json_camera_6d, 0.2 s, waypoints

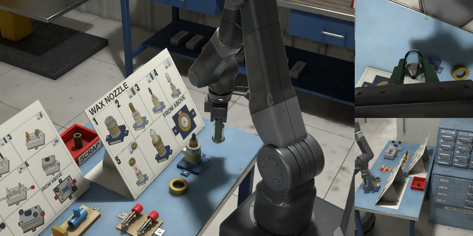R 126 39 1608, 1 81 59, -13 58 -80, 33. Base. Camera 1083, -1 -81 -58
{"arm": {"position": [0.126, 0.039, 1.608], "rotation": [0.991, 0.067, -0.114, -0.132, 0.584, -0.801], "gripper": 0.033}, "base": [0.000, 0.000, 0.000]}

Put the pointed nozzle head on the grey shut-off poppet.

{"arm": {"position": [0.097, 0.011, 1.575], "rotation": [0.991, 0.068, -0.112, -0.131, 0.581, -0.803], "gripper": 0.000}, "base": [0.000, 0.000, 0.000]}
